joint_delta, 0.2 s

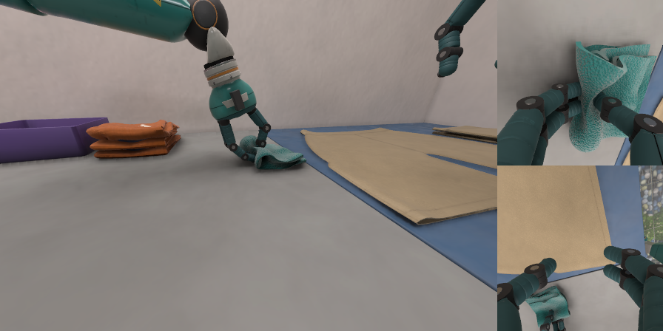R joints 112 88 -63 115 109 -99 -127, 446 -275 182, 0 1 -100, -100 -4 0, 53, tips 0 -36 145, 12 34 147, -12 34 146. L joints 109 52 -81 100 -92 62 7, 535 18 22, 13 -30 -94, 38 -86 33, 6, tips 0 21 146, 12 -3 146, -12 -2 147. Torso joints 380. Base. Head 3 23. Camera 187 5 140, 92 5 -39, 5 -100 0

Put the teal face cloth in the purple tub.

R500500500500500500500501t500500500i500501500m500501500 L500498499496501501498494t500468484i500522487m500522487 B500500500 E500500
